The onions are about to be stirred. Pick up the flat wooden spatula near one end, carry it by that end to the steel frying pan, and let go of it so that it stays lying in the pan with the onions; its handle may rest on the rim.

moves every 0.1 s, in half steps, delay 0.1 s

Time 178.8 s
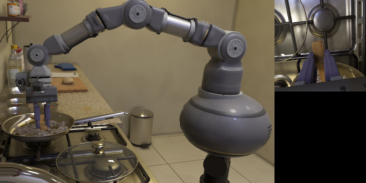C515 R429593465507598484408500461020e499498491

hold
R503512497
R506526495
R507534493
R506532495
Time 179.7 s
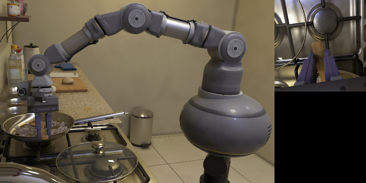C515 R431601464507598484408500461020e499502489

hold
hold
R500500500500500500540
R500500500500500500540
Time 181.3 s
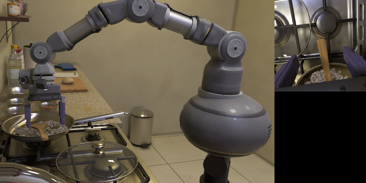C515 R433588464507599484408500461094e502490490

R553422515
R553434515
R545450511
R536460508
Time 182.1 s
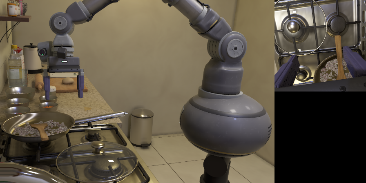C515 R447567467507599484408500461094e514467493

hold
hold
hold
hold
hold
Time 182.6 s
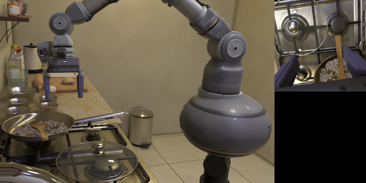C515 R447568467507599484408500461094e514467493

hold
hold
hold
hold
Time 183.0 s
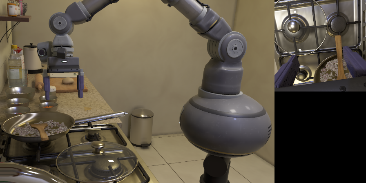C515 R447568467507599484408500461094e514467493

hold
hold
hold
hold
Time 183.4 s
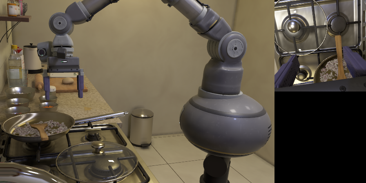C515 R447568467507599484408500461094e514467493

done
